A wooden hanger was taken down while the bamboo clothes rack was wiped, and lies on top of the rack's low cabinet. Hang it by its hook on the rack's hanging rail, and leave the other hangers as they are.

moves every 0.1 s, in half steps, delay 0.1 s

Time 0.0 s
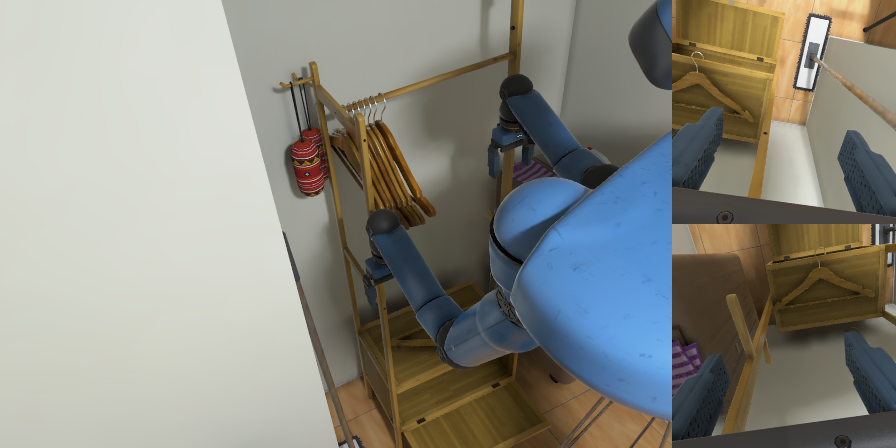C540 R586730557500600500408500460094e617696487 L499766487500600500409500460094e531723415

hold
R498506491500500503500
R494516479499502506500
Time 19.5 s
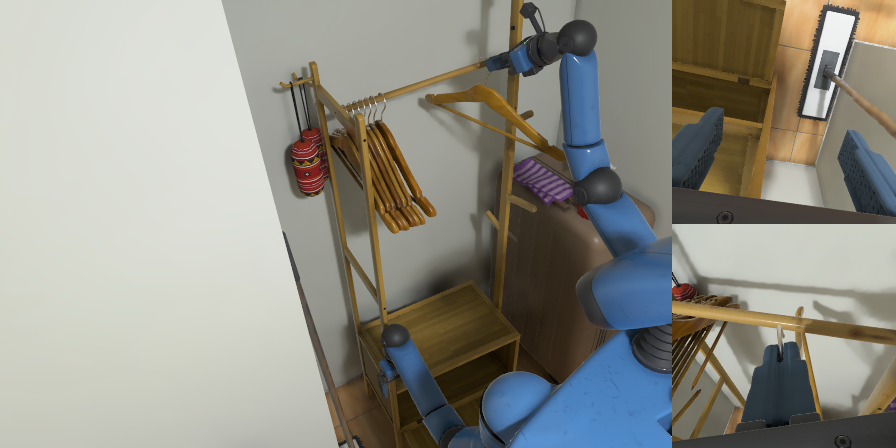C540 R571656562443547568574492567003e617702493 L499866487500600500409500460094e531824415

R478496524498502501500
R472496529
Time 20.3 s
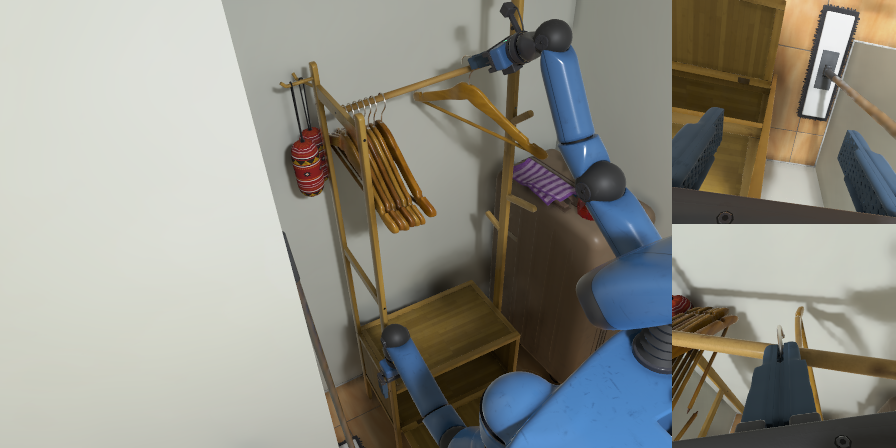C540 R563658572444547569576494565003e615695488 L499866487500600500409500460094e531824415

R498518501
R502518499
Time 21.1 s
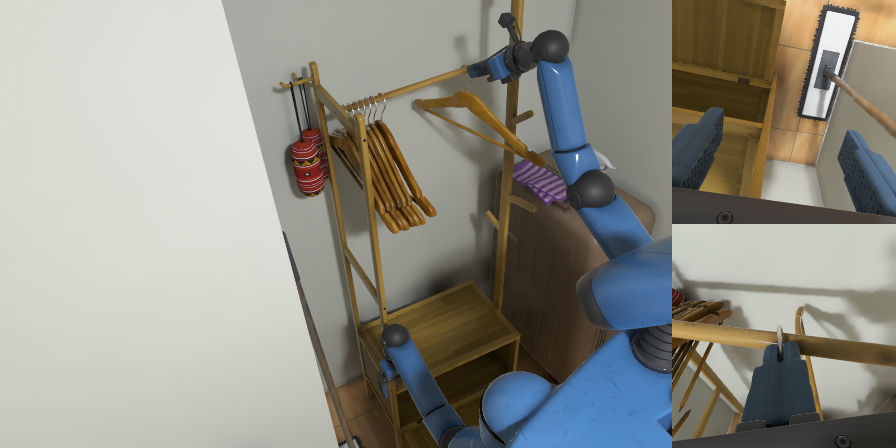C540 R563664572445547569576494565003e613703493 L499866487500600500409500460094e531824415

R500498497500500500512
hold
R500498500
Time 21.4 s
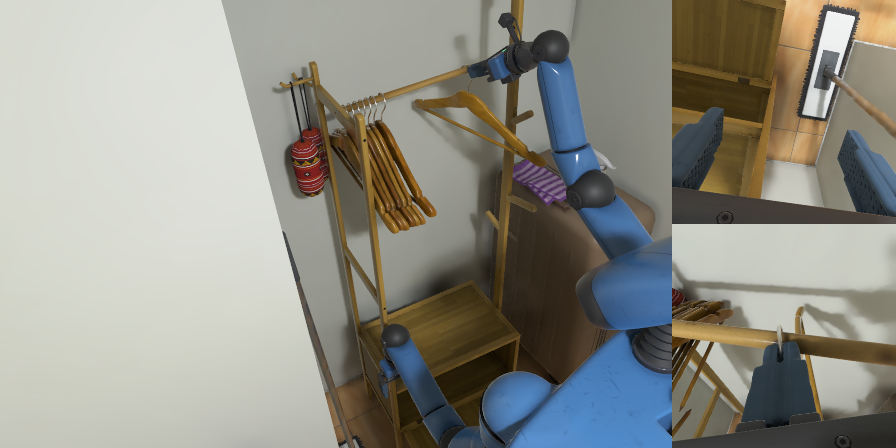C540 R563664572445547569576494565003e613703493 L499866487500600500409500460094e531824415

hold
R503498498
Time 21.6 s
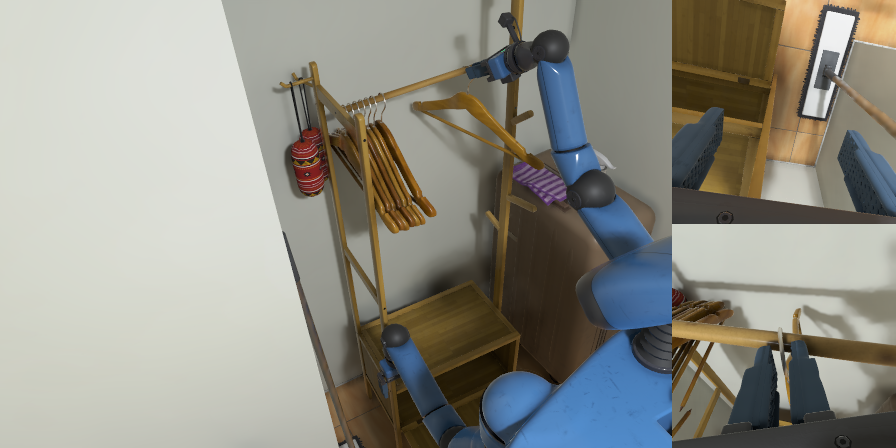C540 R563664572445547569576494565015e613703493 L499866487500600500409500460094e531824415

R512490486500498500500
R521480471500496500528
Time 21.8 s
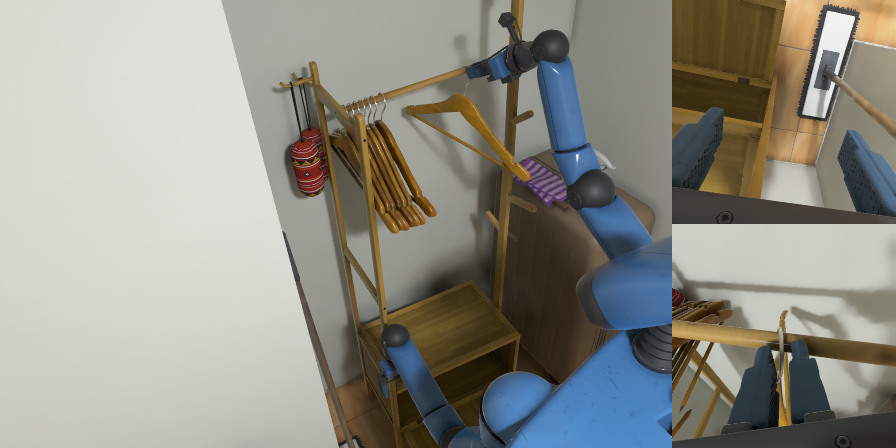C540 R563664572445547569576494565015e613703493 L499866487500600500409500460094e531824415

R534470456500492500500
R543462444500490500540
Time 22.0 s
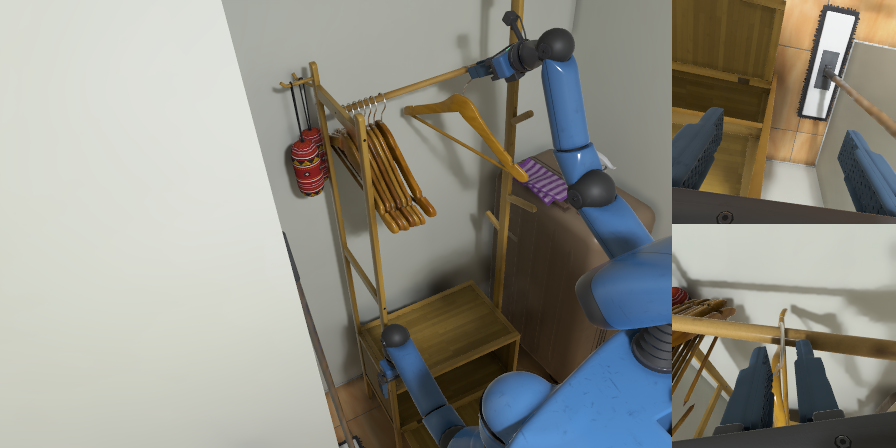C540 R565662569444547568575494566029e614703493 L499866487500600500409500460094e531824415

R545460440500488500536
R542462443500486500537
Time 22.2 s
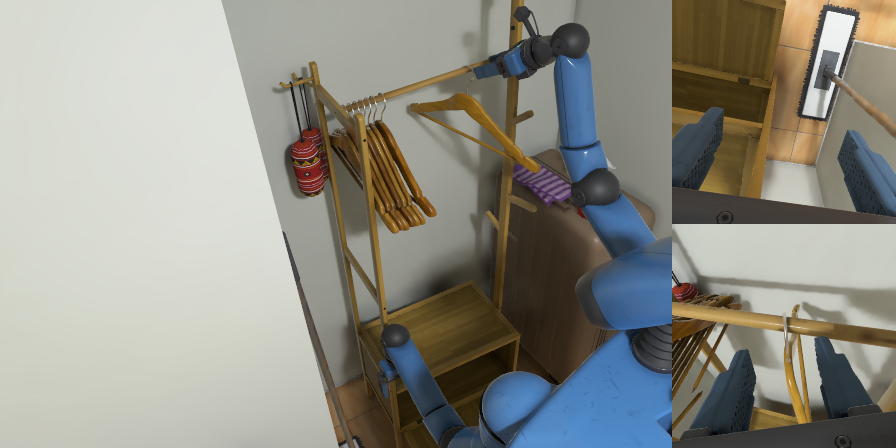C540 R570658563441547566572494569057e617703494 L499866487500600500409500460094e531824415

R531472456500488500500
R521482471500492500500
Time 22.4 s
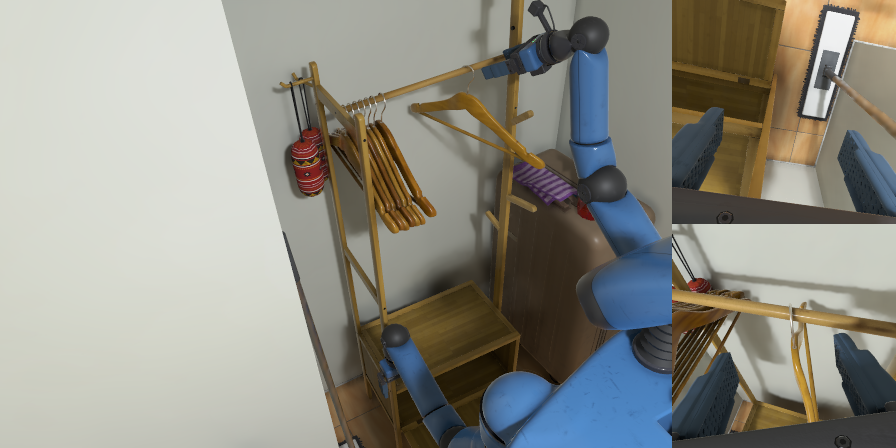C540 R575653556438547563569494572086e620701494 L499866487500600500409500460094e531824415

R509492485
hold
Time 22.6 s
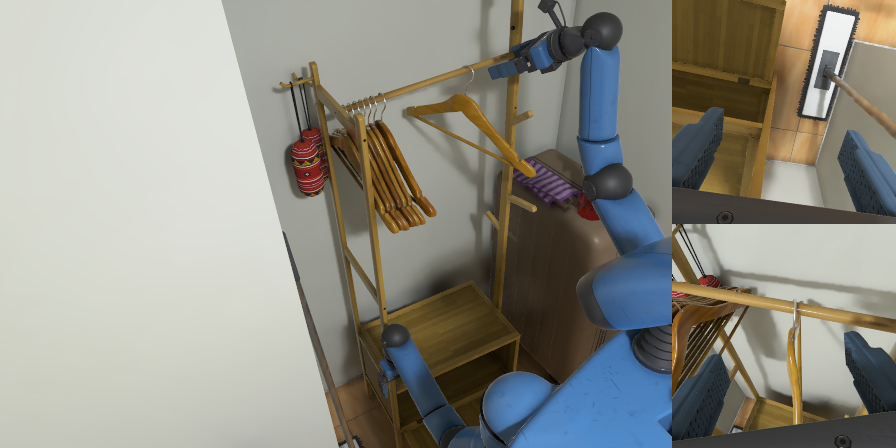C540 R577651553436547561567494574094e622700494 L499866487500600500409500460094e531824415

hold
hold
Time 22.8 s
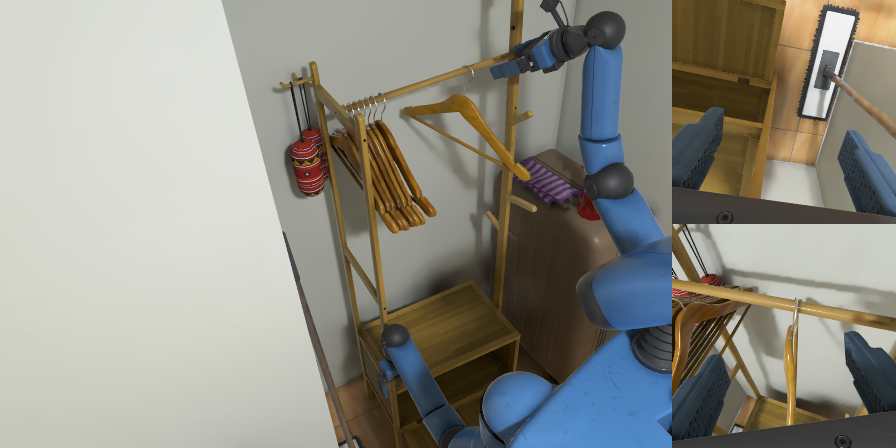C540 R577651552436547561566494575094e622700494 L499866487500600500409500460094e531824415

R500498500
hold
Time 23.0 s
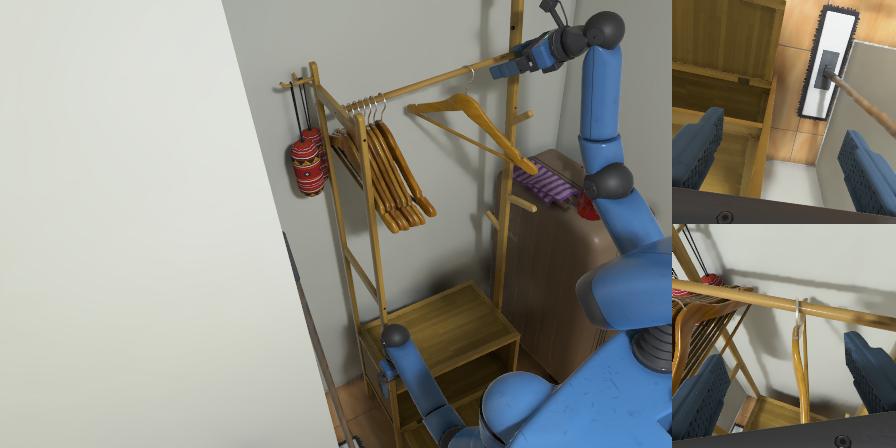C540 R577651552436547561566494575094e622700494 L499866487500600500409500460094e531824415

hold
hold
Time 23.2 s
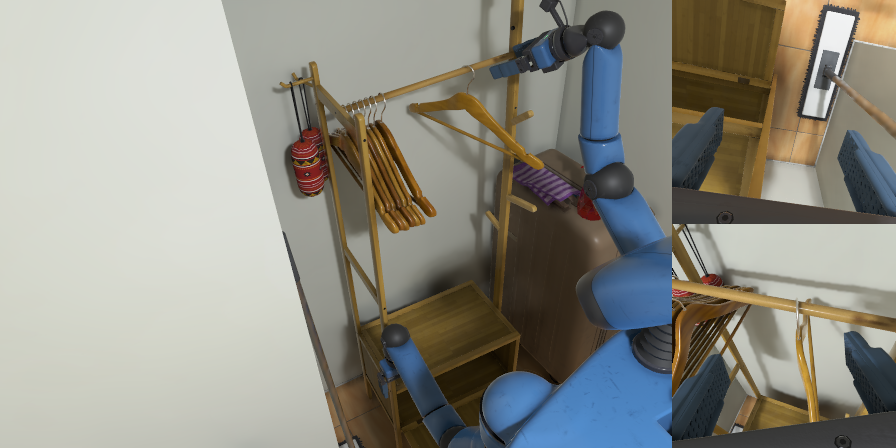C540 R577651553436547561566494575094e622700494 L499866487500600500409500460094e531824415

hold
hold
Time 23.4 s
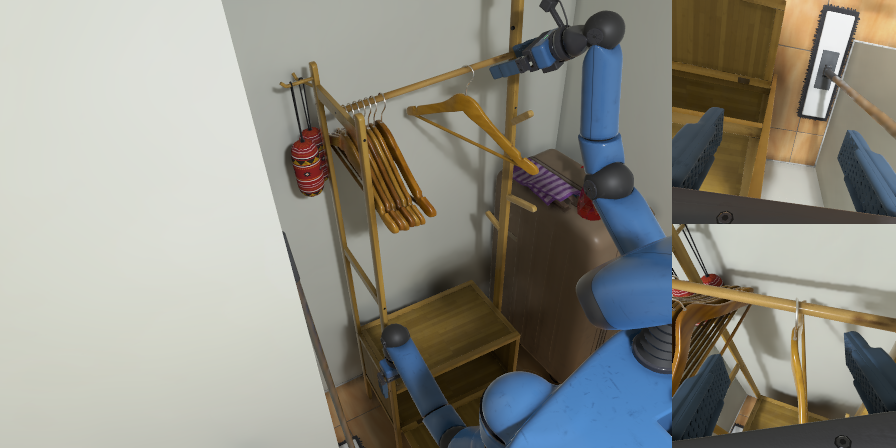C540 R577651553436547561566494575094e622700494 L499866487500600500409500460094e531824415

hold
hold
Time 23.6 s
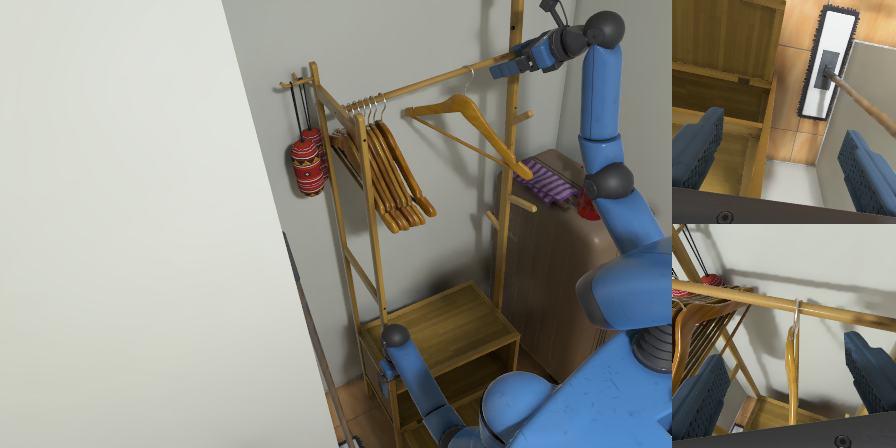C540 R577651553436547561566494575094e622700494 L499866487500600500409500460094e531824415

hold
hold
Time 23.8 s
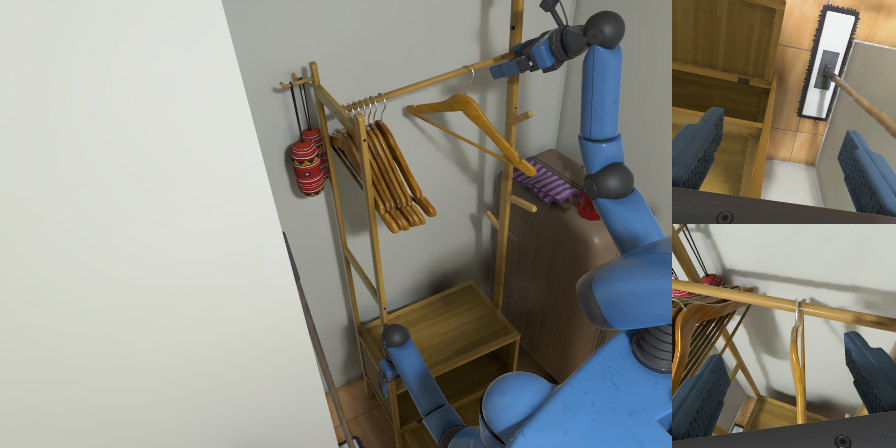C540 R577651553436547561566494575094e622700494 L499866487500600500409500460094e531824415

hold
hold
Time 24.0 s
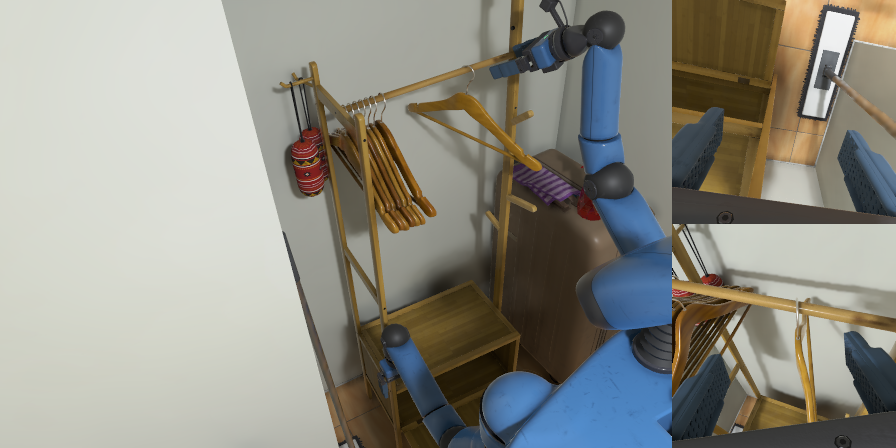C540 R577651553436547561566494575094e622700494 L499866487500600500409500460094e531824415

hold
hold
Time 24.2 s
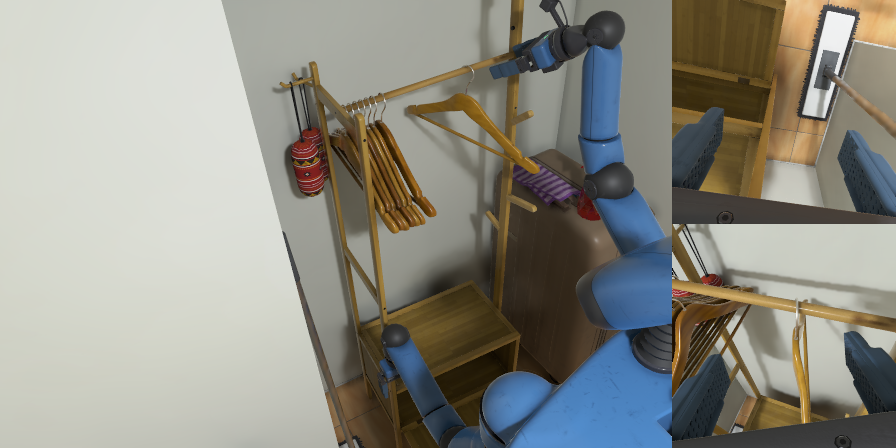C540 R577651553436547561566494575094e622700494 L499866487500600500409500460094e531824415

hold
hold
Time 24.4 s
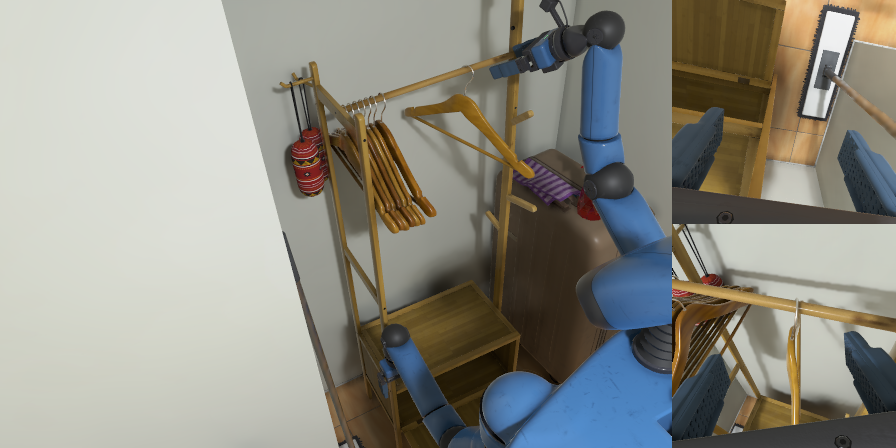C540 R577651553436547561566494575094e622700494 L499866487500600500409500460094e531824415

hold
hold
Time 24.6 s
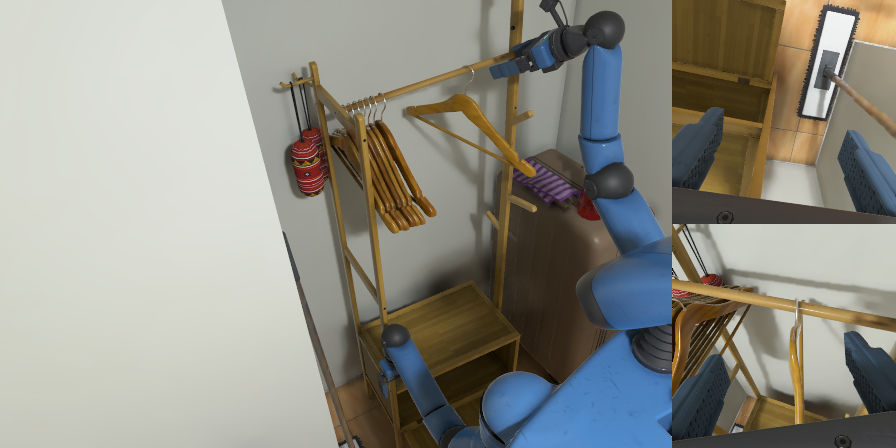C540 R577651553436547561566494575094e622700494 L499866487500600500409500460094e531824415

hold
hold
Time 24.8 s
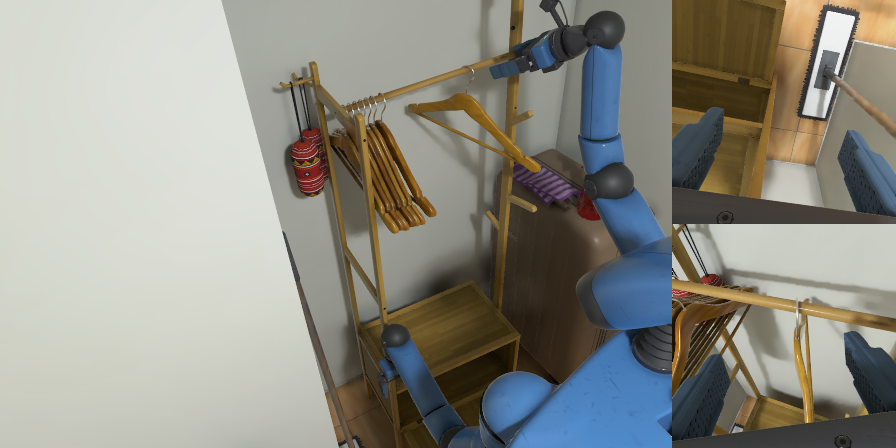C540 R577651553436547561566494575094e622700494 L499866487500600500409500460094e531824415

hold
hold
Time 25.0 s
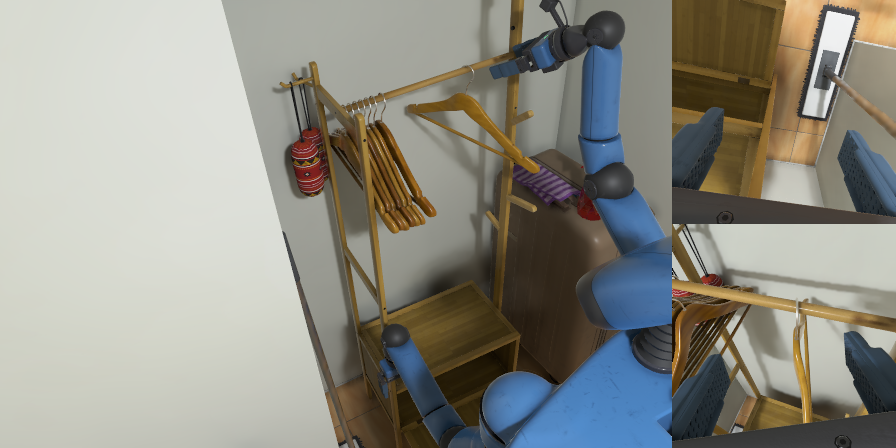C540 R577651553436547561566494575094e622700494 L499866487500600500409500460094e531824415

hold
hold
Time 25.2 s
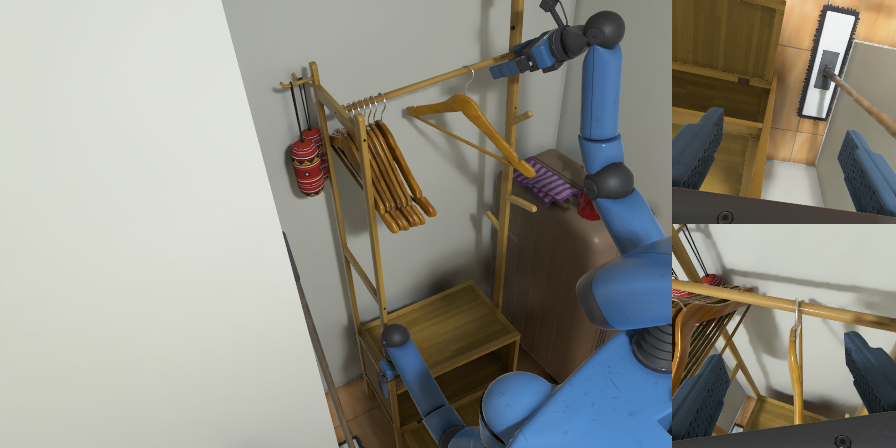C540 R577651553436547561566494575094e622700494 L499866487500600500409500460094e531824415

hold
hold
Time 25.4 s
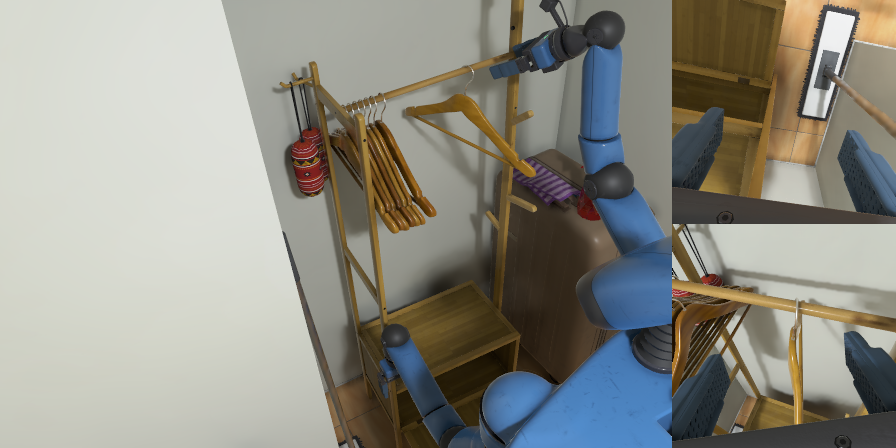C540 R577651553436547561566494575094e622700494 L499866487500600500409500460094e531824415

hold
hold
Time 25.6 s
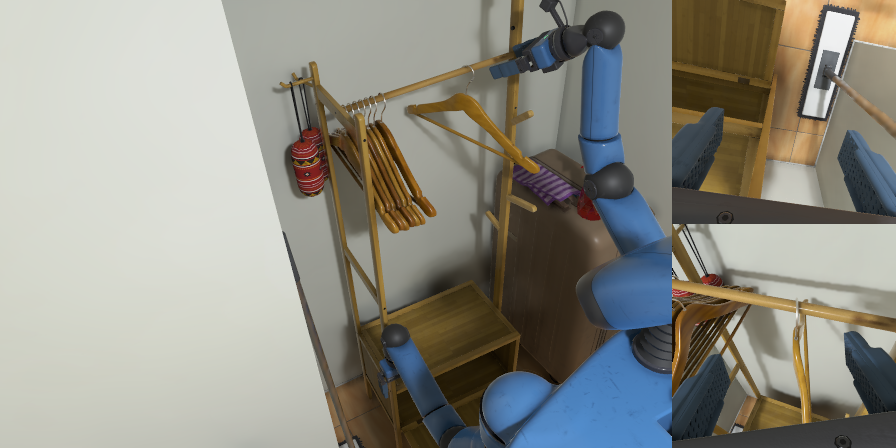C540 R577651553436547561566494575094e622700494 L499866487500600500409500460094e531824415

hold
hold
